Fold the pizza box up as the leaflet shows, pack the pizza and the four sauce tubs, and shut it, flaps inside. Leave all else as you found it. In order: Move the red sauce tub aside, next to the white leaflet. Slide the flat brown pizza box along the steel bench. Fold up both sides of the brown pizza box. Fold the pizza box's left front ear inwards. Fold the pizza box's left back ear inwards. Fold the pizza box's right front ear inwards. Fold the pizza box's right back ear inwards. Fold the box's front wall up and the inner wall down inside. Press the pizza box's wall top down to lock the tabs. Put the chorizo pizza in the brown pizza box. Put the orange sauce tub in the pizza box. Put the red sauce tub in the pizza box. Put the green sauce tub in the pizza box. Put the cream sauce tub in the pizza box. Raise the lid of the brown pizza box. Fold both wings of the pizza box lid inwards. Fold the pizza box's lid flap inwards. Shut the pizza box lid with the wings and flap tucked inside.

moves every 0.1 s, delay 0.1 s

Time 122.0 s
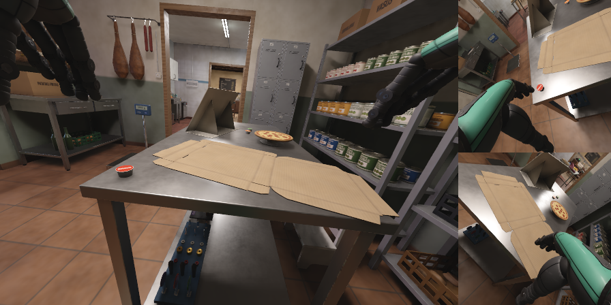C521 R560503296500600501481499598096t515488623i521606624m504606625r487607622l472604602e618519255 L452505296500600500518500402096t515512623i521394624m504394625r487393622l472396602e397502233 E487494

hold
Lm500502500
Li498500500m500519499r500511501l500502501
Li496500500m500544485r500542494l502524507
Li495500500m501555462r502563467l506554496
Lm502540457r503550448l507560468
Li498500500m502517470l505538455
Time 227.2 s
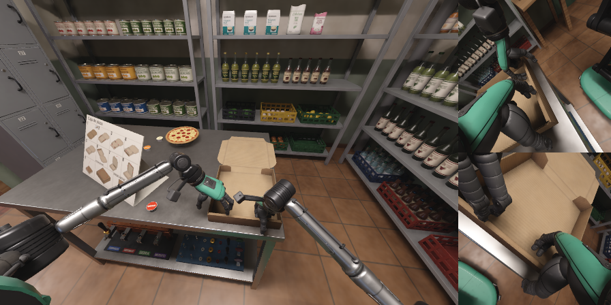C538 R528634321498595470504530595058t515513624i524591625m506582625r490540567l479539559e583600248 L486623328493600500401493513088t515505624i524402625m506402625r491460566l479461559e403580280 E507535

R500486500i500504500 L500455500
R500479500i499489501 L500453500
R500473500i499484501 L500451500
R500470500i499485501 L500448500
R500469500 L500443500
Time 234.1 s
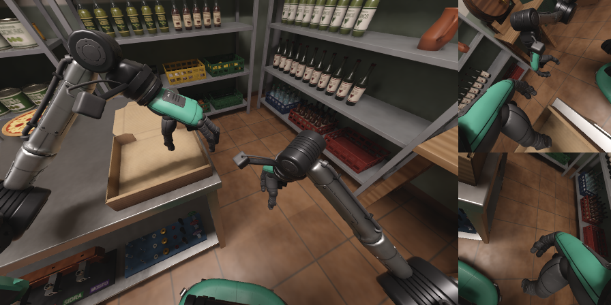C547 R526602304498595469504531595052t515513624i524581626m506581626r490540567l479539559e582593249 L473565318496599510401497489078t515500624i524407625m506406625r491460566l479461559e398564279 E507535

L446503534518465494500t500488500i500512500m500512500
L448504534518466494500t500495500i500502500m500502500r500500499e470492446
L449504534518466494500t500482499i499508500m500508499r500500498l500499498e483504453
L448505534518465494500t500498500i500504500m500504500r499500500l500499500e496519463
L448505535518465494500t500496500e506529472
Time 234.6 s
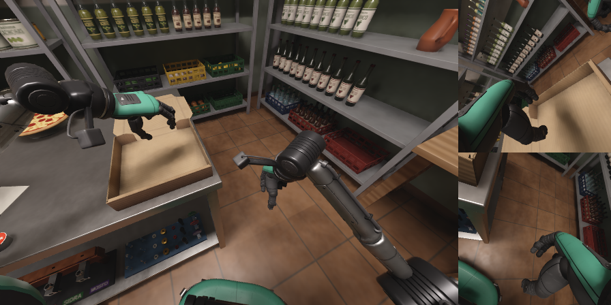C547 R526602304498595469504531595052t515513624i524581626m506581626r490540567l479539559e582593249 L448566337493592537424519438045t515481624i523421625m506420625r491460565l479461558e380562253 E507535

L448505535518465494500t500504500r500500501l500500501e514534480
L448505535518464494500e519535489
L449506535518464494500
L449507534517465493500
L447505532517466494500
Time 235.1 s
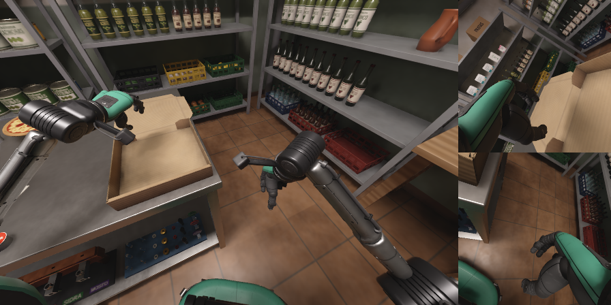C547 R526602304498595469504531595052t515513624i524581626m506581626r490540567l479539559e582593249 L422567355475580555473549417046t515484624i524423625m506422625r490460566l479461559e386577244 E507535

L444506526516469494500
L441507519514473495500
L438508510511477496500
L437508503509481497500
L436508499508483497500e508507496
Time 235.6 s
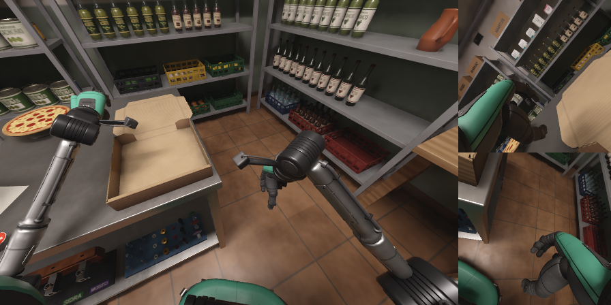C547 R526602304498595469504531595052t515513624i524581626m506581626r490540567l479539559e582593249 L391569365456570556515568428046t515484624i524423625m506422625r490460566l479461559e398589246 E507535

L436508497508484497500e507505499
L436508497508484497500e507504503
L436508497508484497500e508504508
L436507498508484497500e507502513
L437507498508485497500
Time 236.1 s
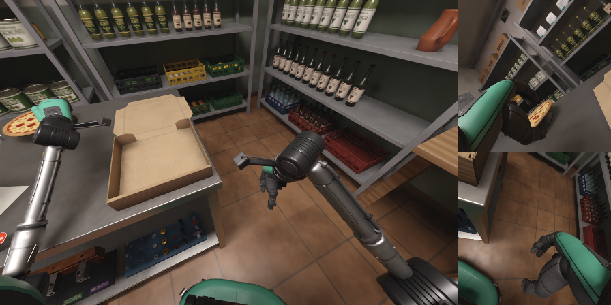C547 R526603304498595469504531595052t515513624i524581626m506581626r490540567l479539559e582593249 L359572364444564552536576445046t515484624i524423625m506422625r490460566l479461559e401592246 E507535

L437507498507485497500
L441507498507486497500
L462505499505490498500
L485503500
hold
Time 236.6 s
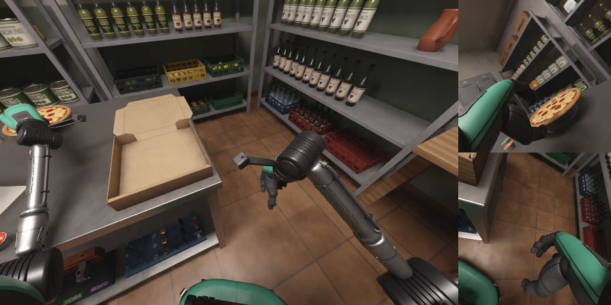C547 R526602304498595469504531595052t515513624i524581626m506581626r490540567l479539559e582593249 L332574363437562547549579463046t515484624i524423625m506422625r490460566l479461559e404590255 E507535

hold
hold
hold
Le496498498
L500499500e487493493
Le477486487
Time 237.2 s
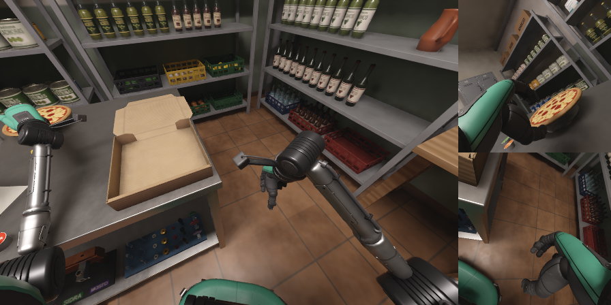C547 R526603304498595469504531595052t515513624i524581626m506581626r490540567l479539559e582593249 L332574363437562547549579463046t515484624i524423625m506422625r490460566l479461559e404590255 E507535

Le472481485
L499500499e471478486
L499499499e472476487
Le474474489
L500499500500500500500e482480493
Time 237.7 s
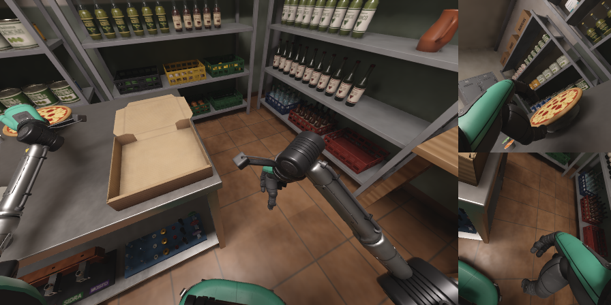C547 R526603304498595469504531595052t515513624i524581626m506581626r490540567l479539559e582593249 L332574363437562547549579463046t515484624i524423625m506422625r490460566l479461559e391581249 E507535

Le492490497
hold
hold
L498506502501500501500t500498500i500502500m500502500
L495513504502500503500t500495500i500505500m500505500
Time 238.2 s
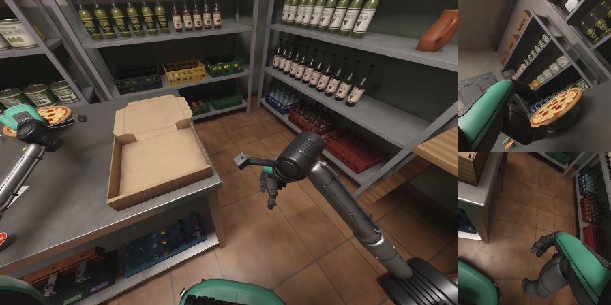C547 R526603304498595469504531595052t515513624i524581626m506581626r490540567l479539559e582593249 L332575364437562547549579463046t515484624i524423625m506422625r490460566l479461559e386576248 E507535

L493518505503500504500i500505500
L493518506503500504500t500496500i500505500m500505500
L492516507503500504500t500497500i500505500m500505500
L491515507502500503500t500497500i500505500m500505500
L489512508502500503500t499497500i500505500m500505500
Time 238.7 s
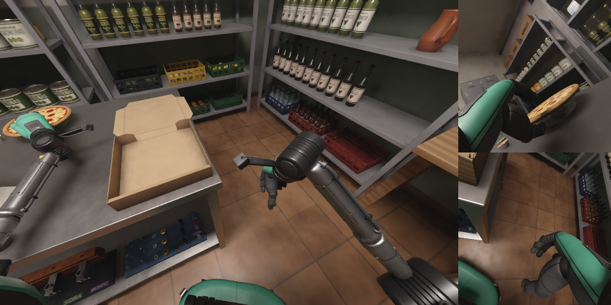C547 R526603304498595469504531595052t515513624i524581626m506581626r490540567l479539559e582594249 L328583367433555549544583467033t516478624i524431625m506430625r490460566l479461559e390579251 E507535

L489509509t499496500i500505500m500505500
L490505508t500496500i500505500m500505500
L491501506t500496500i500505500m500505500
L492500505t500496500i500505500m500505500
L493500505t500496500i500500499m500505500
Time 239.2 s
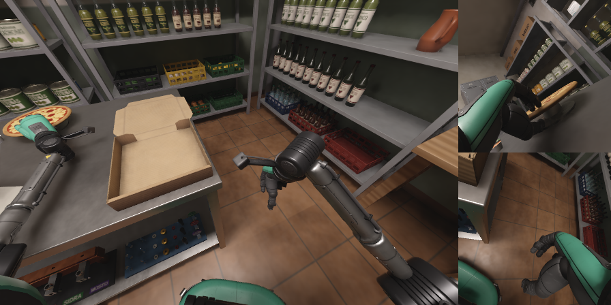C547 R526603304498595469504531595052t515513624i524581626m506581626r490540567l479539559e582593249 L323586370432553550542585468020t515473624i524438626m506437625r490460566l479461559e392579257 E507535

Lt500496500i500499500m500499500
Lt500496500i500498500m500499500
Lt500499499i500501500m500502499
L499500500t500495499i499503499m500505499r500500498l500500499
Lt501493498i499504499m500506498r500500497l501500497
hold
Lm500506498r500500497l501499497
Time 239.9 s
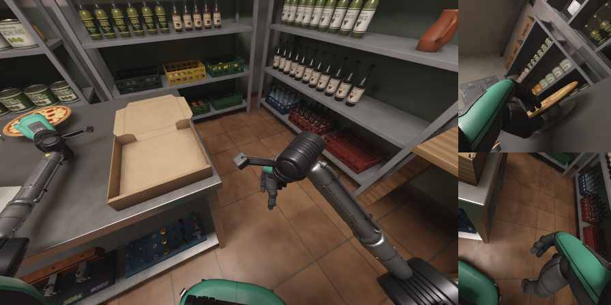C547 R526603304498595469504531595052t515513624i524581626m506581626r490540567l479539559e582594249 L322586372432553550542585468014t515468624i523439625m506439625r490460564l479461558e392578259 E507535

Lr500500497
Lt500494498r500500497l500500498
Lm499506498r500500497l500500498
hold
Lr500499497l500499498
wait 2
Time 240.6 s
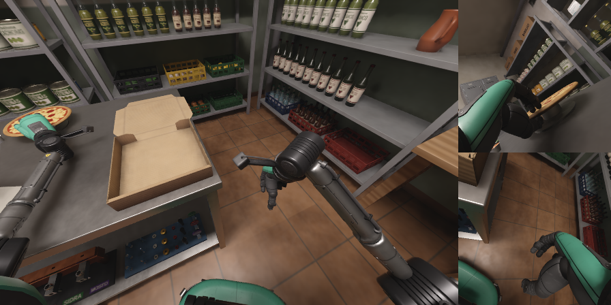C547 R526603304498595469504531595052t515513624i524581626m506581626r490540567l479539559e582594249 L322586372432553550542585468012t515467624i523440625m506440625r491459558l479459553e393578259 E507535

Lr499499499l500499499
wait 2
L505500497r500499499l500500499
L509500493
L512500491
L511500491
L511500491
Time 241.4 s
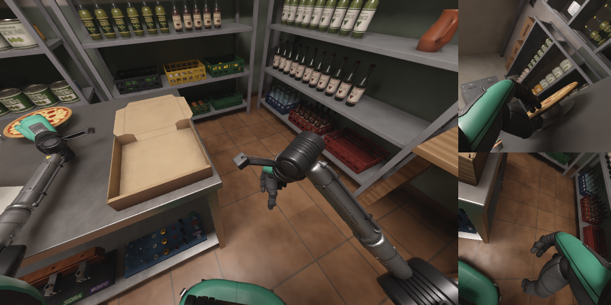C547 R526603304498595469504531595052t515513624i524581626m506581626r490540567l479539559e582594249 L324586369432553550542585468012t515467623i523440625m506440625r490457556l478458551e392579256 E507535

L511500492e496502487
L507500494
L503500498
hold
hold
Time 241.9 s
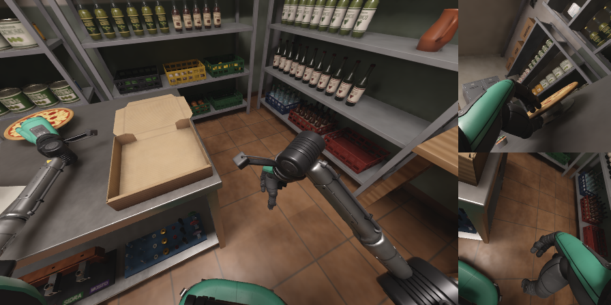C547 R526603304498595469504531595052t515513624i524581626m506581626r490540567l479539559e582593249 L329586366432553550542585468012t515468624i523440625m506440625r490457556l478458551e391580251 E507535

hold
E509498
E533494
E565487
E592482
E601480
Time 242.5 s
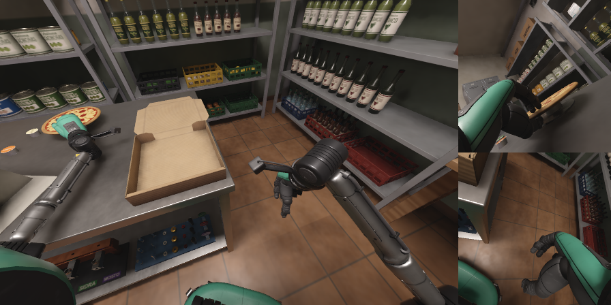C545 R536603299494595469517531593052t515513624i524581626m506581626r490540567l479539559e584594237 L349586388439553559537585462012t515468624i523440625m506440625r490457556l478458551e395581265 E515534

E587483
E557489
hold
hold
hold
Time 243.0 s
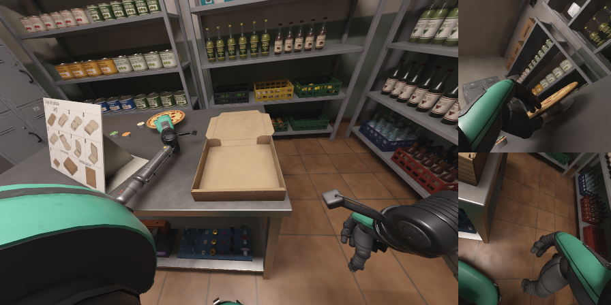C539 R559605282484595473548531582052t515513624i524581626m506581626r490540567l479539559e582596207 L413588429463553576522585452012t515468624i523440625m506440625r490457556l478458551e414583298 E535530

hold
Lt500494499i500501500m500506497
hold
Lt500496499m500504498
Lt500499500i500500499m500501500
Lt500501500i500499500m500499501
Lt500501500i500498500m500498500
Lt500502499i500498500m500498500
Lt500503500i500497500m500497500
Lt500507500i500492500m500490500r500501502l500501501
Lt500513501i500487501m500484500r500503503l501503503
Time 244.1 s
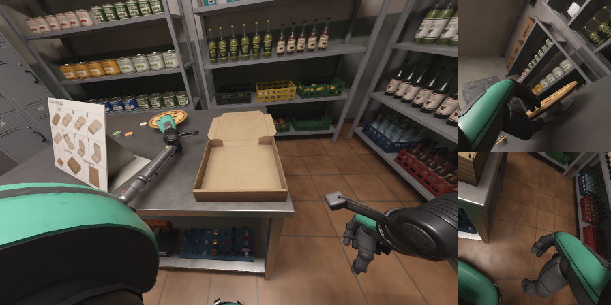C539 R559605281484595473548531582052t515513624i524581626m506581626r490540567l479539559e582596206 L415589430464553576522585451019t515471624i523437625m506436626r490457556l478458551e415583299 E536530

Lt500517501i500483501m500483500r500502506l500501504
Li500487500r500501504l500501503
Lr500500503l500499504
Lr500500502l501501504
Lr500500502l501501504
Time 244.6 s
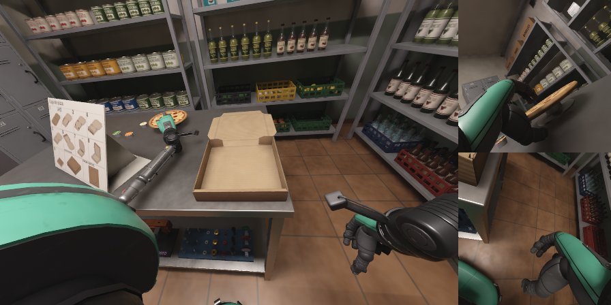C539 R559605281484595473548531582052t515513624i524581626m506581626r490540567l479539559e582596206 L415589430464553576522584451056t515488625i523418625m506418626r490460562l478460556e415583299 E536530

Lr500500502
Lr500500502
Lr500500502
hold
L498500503501500500500
L497500507502500501500
L496500508
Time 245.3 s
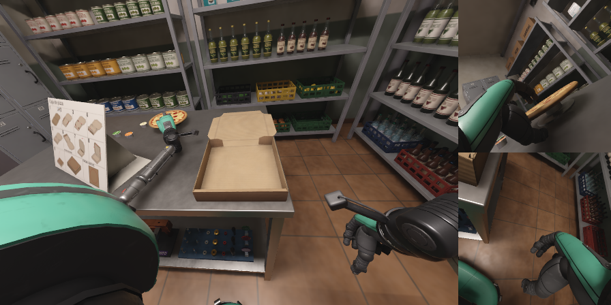C539 R559605281484595473548531582052t515513624i524581626m506581626r490540567l479539559e582596206 L414589431464553577522585452056t515489625i523418625m506417626r490460566l479461560e415583299 E536530

L496499508501500501500
L496499508501500501500
L497499508502500501500
L496500509
L495500510502500501500
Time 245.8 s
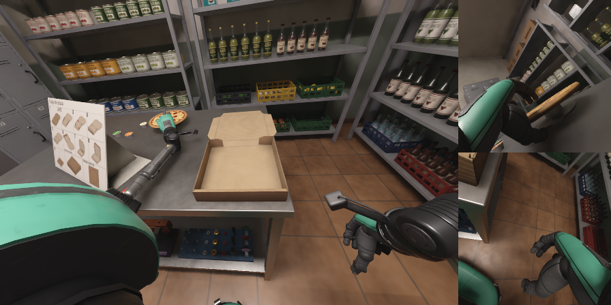C539 R559605281484595473548531582052t515513624i524581626m506581626r490540567l479539559e582596206 L412588435463550578521587454056t515489625i523417625m506417626r490460566l479461560e418582302 E536530

L495499510
L495498509502500501500
L498493505504500502500
L499489502506500503500
L500486500508500503500
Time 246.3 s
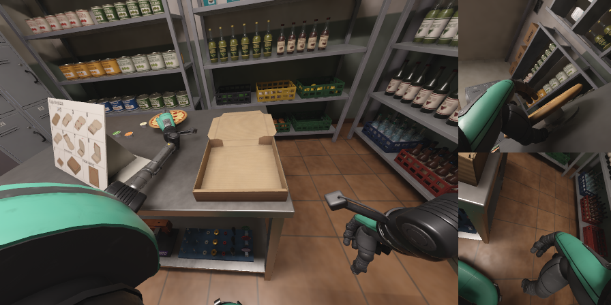C539 R559605281484595473548531582052t515513624i524581626m506581626r490540567l479539559e582596206 L410587439461546580519589458057t515489625i523417625m506417626r490460566l479461560e421580306 E536530

L500485500508500503500
L500485499507500503500
L500485500507500504500t501499499
L500486500507501503500
L500486500506501503500
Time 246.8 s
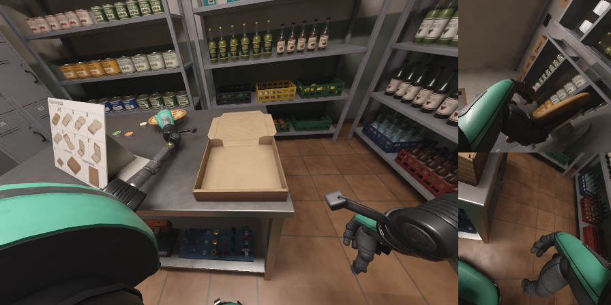C539 R559605281484595473548531582052t515513624i524581626m506581626r490540567l479539559e582596206 L410580439459533585513594470057t515490624i523417625m506417626r490460566l479461560e421579307 E536530

L500485500506500503500
L500486500505500503500
hold
L500497499501500500500t500498501
Lt499497501
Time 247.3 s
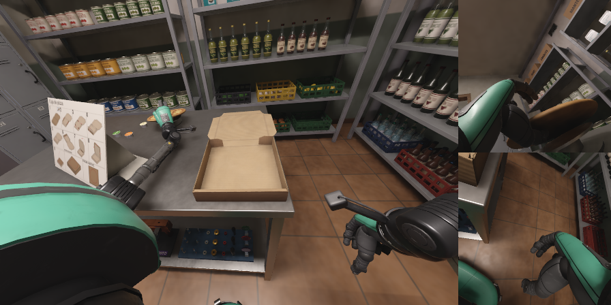C539 R559605281484595473548531582052t515513624i524581626m506581626r490540567l479539559e582596206 L410574439459525588509597477058t515491624i523417625m506417626r490460566l479461560e420577308 E536530

hold
hold
Lt500496500i498505500m498505500
Li499503501m497503501
Li500508500m498507499
Li502508499m499507498
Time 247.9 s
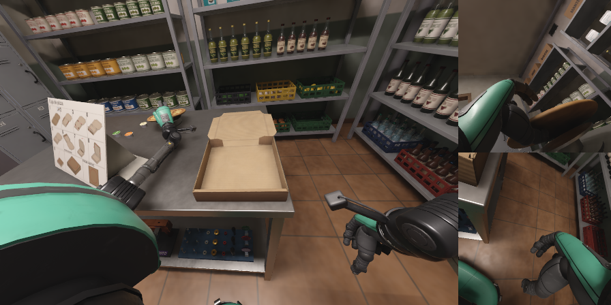C539 R559605281484595473548531582052t515513624i524581626m506581626r490540567l479539559e582596206 L410574439459525588510597478055t515491625i522421626m504421626r490460566l479461560e420577308 E536530

Li501508499m500507498
Li500508499m500507498
Li499507499m500507498
Li499507498m500507497
Li499507498m500507497
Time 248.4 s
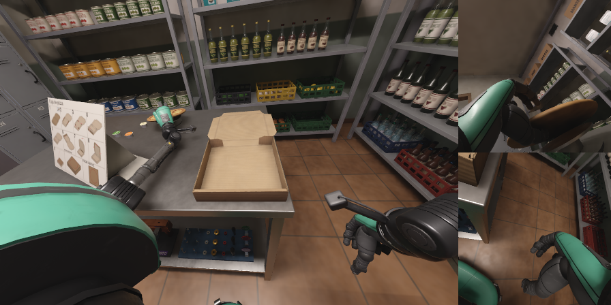C539 R559605281484595473548531582052t515513624i524581626m506581626r490540567l479539559e582596206 L410574439459525588510597477042t515490625i523434624m504433623r490460566l479461560e420577308 E536530

Li499507498m501507497
Li500507498m501507497
Li500507498m500506497
Li499507497m500506496
Li499507497m500506496
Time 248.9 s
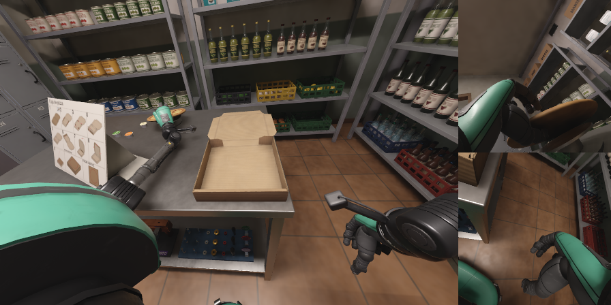C539 R559605281484595473548531582052t515513624i524581626m506581626r490540567l479539559e582596206 L410574439459525588510597477031t515490625i522445621m504443618r490460566l479461560e420577308 E536530

Li499507497m500506496
Li499506497m500506496
Li499506496m500506496
Li499506496m501505496
Li500506496m501505496
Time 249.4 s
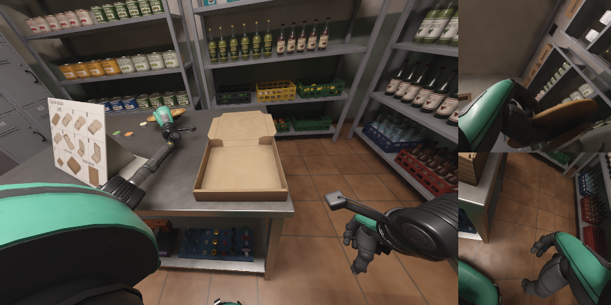C539 R559605281484595473548531582052t515513624i524581626m506581626r490540567l479539559e582596206 L410574439459525588510597477021t515490625i520456615m504453611r490460566l479461560e420577308 E536530

Li500506496m500505496
Li500506496m500505496
Li500505496m500505495
Li500503497m500505495
Li500502498m500504495
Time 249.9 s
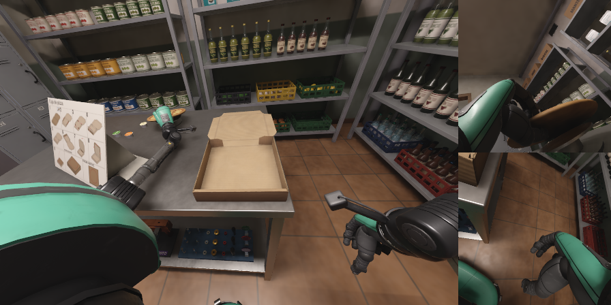C539 R559605281484595473548531582052t515513624i524581626m506581626r490540567l479539559e582596206 L410574439459525588510597477012t515490625i520465609m505461604r490460566l479461560e420577308 E536530

Li500501498m500504495
Lm500504495
Li500500498m501503495
Li499501498m501502496
Li499501498m501503495
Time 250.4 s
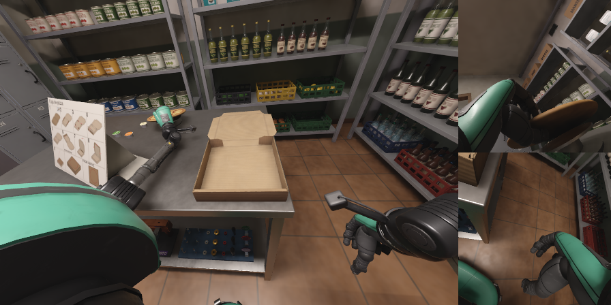C539 R559605281484595473548531582052t515513624i524581626m506581626r490540567l479539559e582596206 L410574439459525588510597477010t515491625i520466606m506466596r490460566l479461560e421577308 E536530

Li500501498m500503495
Li500501498m500503495
Li500501498m499502496
Li500501498m499501497
Lm499500498
hold
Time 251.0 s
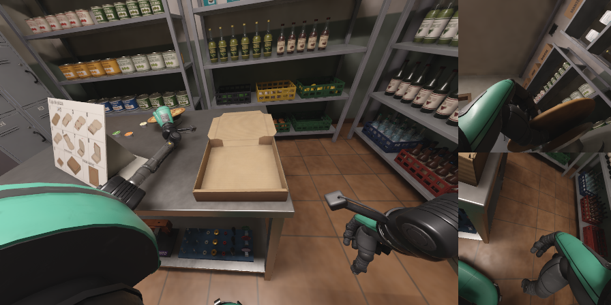C539 R559605281484595473548531582052t515513624i524581626m506581626r490540567l479539559e582596206 L410574439459525588510597478009t514492624i519468602m505468591r490460566l479461560e421577308 E536530

hold
hold
hold
L500498500i500500498m501499499
Lm501498499
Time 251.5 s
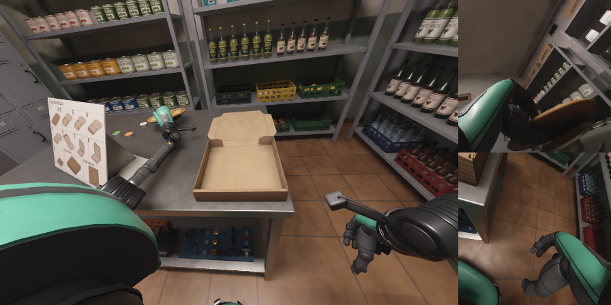C539 R559605281484595473548531582052t515513624i524581626m506581626r490540567l479539559e582596206 L410574439459525588510597478009t514492625i520468601m505468591r490460566l479461560e420577308 E536530

hold
Li499501497m501499499
L500498499m500500499
hold
Lt495492500
Lt496491500m500501500
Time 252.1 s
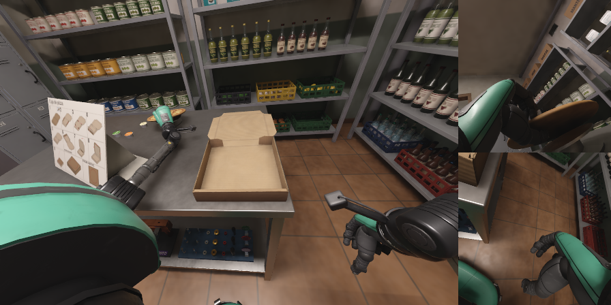C539 R559605281484595473548531582052t515513624i524581626m506581626r490540567l479539559e582596206 L410574439459525588510597478009t514491625i519468599m506466589r490460566l479461560e420577308 E536530

hold
Lt499492500
Lt500492500m500502500
hold
hold
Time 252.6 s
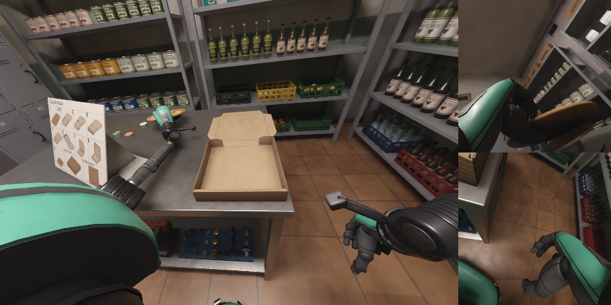C539 R559605281484595473548531582052t515513624i524581626m506581626r490540567l479539559e582596206 L410574439459525588510597477008t512490625i519468598m506467589r490460566l479461560e420577308 E536530

hold
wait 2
L500495498503500502500
L501491497506500503500
L501489497508500504500
L501488498508500504500
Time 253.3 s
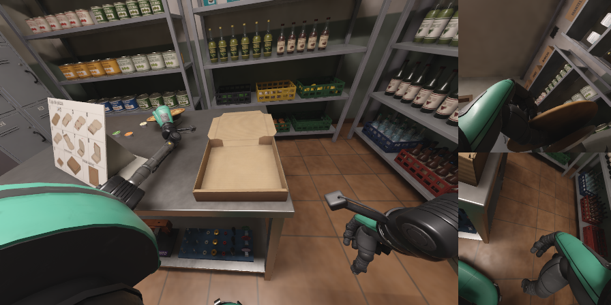C539 R559605281484595473548531582052t515513624i524581626m506581626r490540567l479539559e582596206 L410572439458521589508598481009t512492625i519468598m506467590r490460566l479461560e420577308 E536530

L501487498508500504500m500500499
L501487497508500504500m500500497
L502487497507500503500m500501496
L501487497505500502500t501487500m500502495
L501487498503500502500
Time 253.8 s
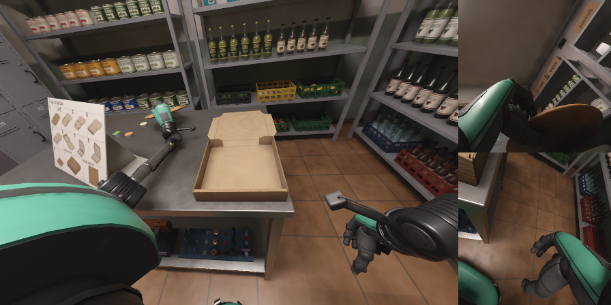C539 R559605281484595473548531582052t515513624i524581626m506581626r490540567l479539559e582596206 L411567438458507590502600493014t511496624i519468599m506465590r490460566l479461560e421575310 E536530

L501487498503500501500m500503496
L501487498502500501500
L501486497
L501481496
L500477496
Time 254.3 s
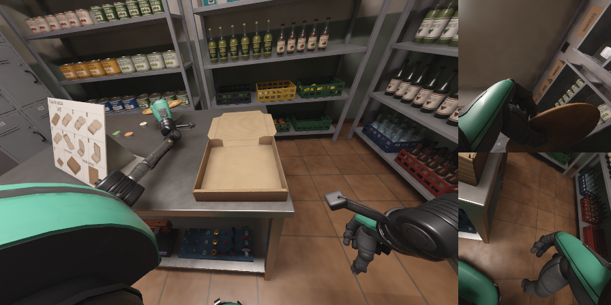C539 R559605281484595473548531582052t515513624i524581626m506581626r490540567l479539559e582596206 L411561437458504591501600496013t512495624i519468598m506466589r490460566l479461560e420574310 E536530

L500482497
L501492498m500501501
Lm500501501
Lm500502501
hold
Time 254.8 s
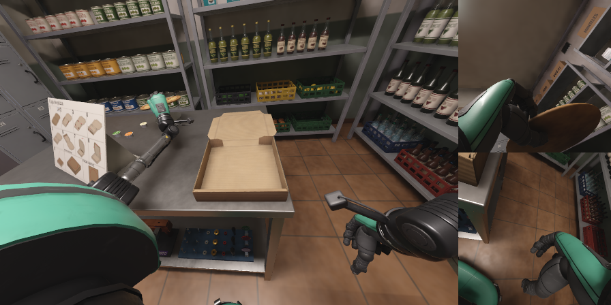C539 R559605281484595473548531582052t515513624i524581626m506581626r490540567l479539559e582596206 L411555437458504591501600496013t512495624i519468598m506466590r490460566l479461560e417574309 E536530

L500489496m501503498
L501472491m501503497
L502458486
L503453484
L503453484
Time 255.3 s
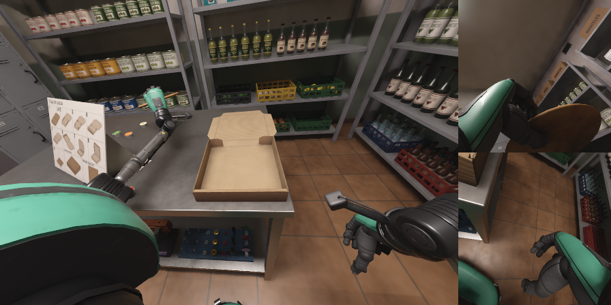C539 R559605281484595473548532582052t515513624i524581626m506581626r490540567l479539559e582596206 L412546434458504591501600496015t512497624i519468598m506467590r490460566l479461560e413573306 E536530

L503453485
L503454485
L503454485501499500500
L503453485
L503453485
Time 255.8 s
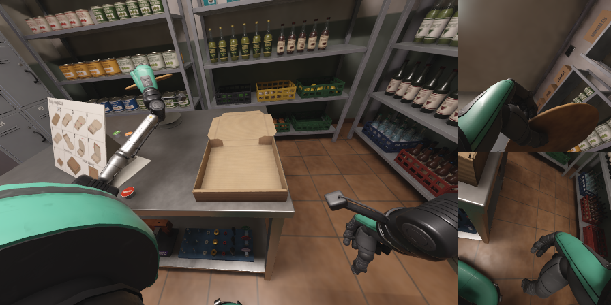C539 R559605281484595473548531582052t515513624i524581626m506581626r490540567l479539559e582596206 L414524427458504590501600496013t512496624i519468598m506467590r490460566l479461560e408570304 E536530

L503462487
L502480493
L500494498
hold
hold
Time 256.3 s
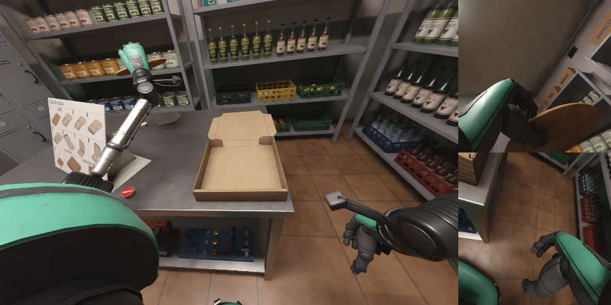C539 R559605281484595473548531582052t515513624i524581626m506581626r490540567l479539559e582596206 L415510422457504590501600496013t512496624i519468598m506467590r490460566l479461560e407567305 E536530

hold
B495495500
B487488501
B477478502
B468470502
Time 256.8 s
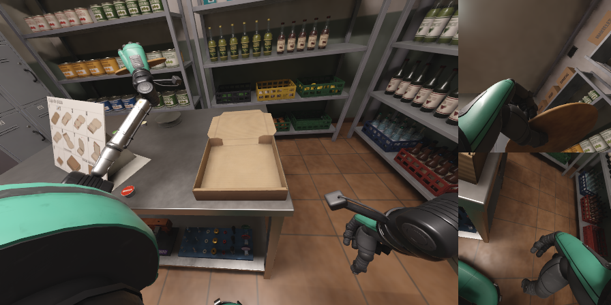C540 R559605281484595472548532582052t515513624i524581626m506581626r490540567l479539559e582596204 L415511422457504590501600496013t512496624i519468598m506467590r490460566l479461560e407567303 E536530

B462463502
B458460503
B458460504
B459462503
B464466502
